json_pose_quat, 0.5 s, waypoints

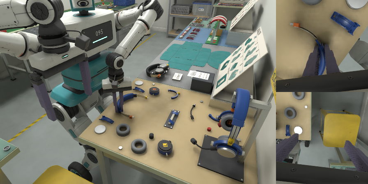R 349 -370 264, 0 0 -100, 0 -100 0, 128. L 295 -86 13, 0 0 -100, -74 -67 0, 15. Base. Camera 746 -636 592, -43 71 -56, 86 52 -1
{"right": {"position": [0.349, -0.370, 0.264], "rotation": [0.000, 1.000, -0.001, 0.000], "gripper": 0.128}, "left": {"position": [0.295, -0.086, 0.013], "rotation": [0.002, 0.915, -0.404, 0.001], "gripper": 0.015}, "base": [0.000, 0.000, 0.000]}

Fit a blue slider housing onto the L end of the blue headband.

{"right": {"position": [0.346, -0.343, 0.237], "rotation": [0.002, 0.964, -0.268, 0.000], "gripper": 0.088}, "left": {"position": [0.298, -0.092, 0.023], "rotation": [0.019, 0.931, -0.365, -0.013], "gripper": 0.000}}
